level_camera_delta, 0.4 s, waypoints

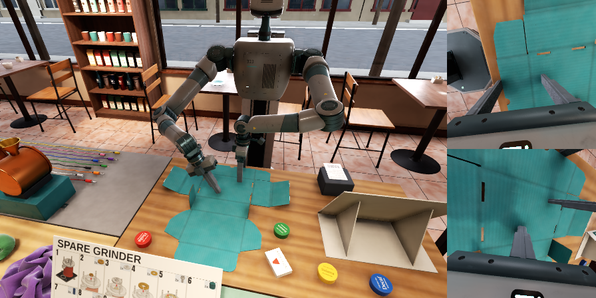R -32 741 778, 47 87 -11, 86 -49 -17, 0. L 81 740 899, 0 100 -2, -21 -2 -98, 102. Base. Camera 756, 0 56 83, 100 1 0

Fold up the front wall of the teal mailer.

R502517505502500501501 L498471490496500501497 B500500500
